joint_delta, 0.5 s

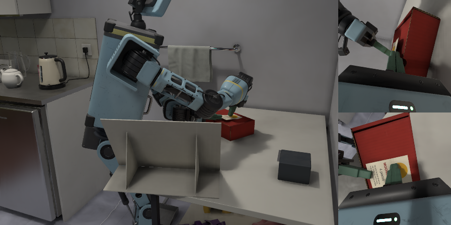R joints 72 9 -55 71 69 -91 -66, 516 0 94, -15 38 -92, 92 40 2, 0. L joints 45 11 -83 101 -52 -83 -2, 447 -29 91, 99 -4 -13, -13 -4 -99, 0. Torso joints 479. Base. Camera -13 -1503 641, 13 94 -32, 99 -14 -3

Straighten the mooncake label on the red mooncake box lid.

R496498498492496508494501 L500502503510501497493512 B500500500
